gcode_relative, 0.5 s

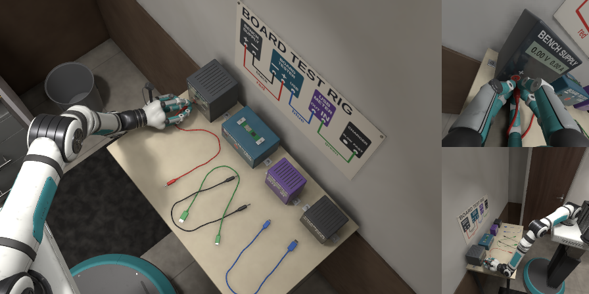R 652 394 39, 95 -12 -27, -20 -93 -30, 8, tips 0 -12 148, 16 -2 147, 6 12 147, -8 8 147, -11 -5 148. Base. Camera 385 -274 1369, 20 33 -92, 85 -53 -1

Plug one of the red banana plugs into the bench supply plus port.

G91 G1 X8.2 Y1.2 Z0.1 A0.0 B0.0 C0.0 S0.0
M100 (base) -0.1 0.1 0.0
